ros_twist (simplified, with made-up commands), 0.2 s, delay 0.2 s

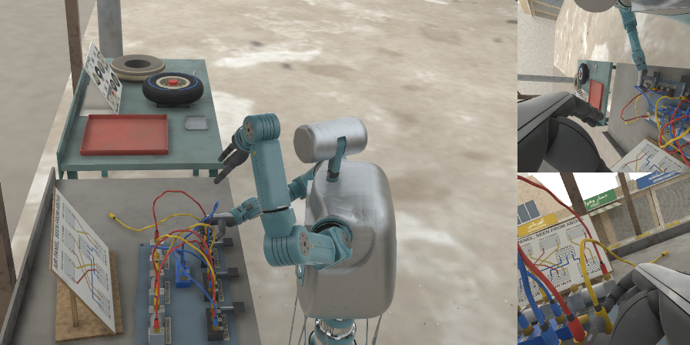R 487 -82 901, 23 89 -40, 97 -18 15, 3, tips 20 34 106, 18 60 109, 6 45 63. L 388 276 1392, 58 5 -81, 0 100 6, 96, tips 15 12 123, 21 -106 124, 4 -106 125. Base. Camera 198 1617 2153, 6 -87 -49, -99 -11 7

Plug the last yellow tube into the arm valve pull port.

right_twist: {linear: {x: 0.005, y: -0.125, z: 0.098}, angular: {x: -0.64, y: 0.16, z: 0.08}}
right_gripper: {position: 0.012}
right_thumb: {thumb_x: -0.009, thumb_y: -0.028, thumb_z: -0.001}
right_index: {index_x: -0.005, index_y: 0.029, index_z: 0.002}
right_middle: {middle_x: 0.000, middle_y: -0.004, middle_z: 0.024}
left_twist: {linear: {x: 0.000, y: 0.000, z: 0.000}, angular: {x: 0.00, y: 0.00, z: 0.00}}
left_gripper: {position: 0.096}
left_thumb: {thumb_x: 0.000, thumb_y: 0.000, thumb_z: 0.000}
left_index: {index_x: 0.000, index_y: 0.000, index_z: 0.000}
left_middle: {middle_x: 0.000, middle_y: 0.000, middle_z: 0.000}
cmd_vel: {linear: {x: 0.000, y: 0.000}, angular: {z: 0.00}}
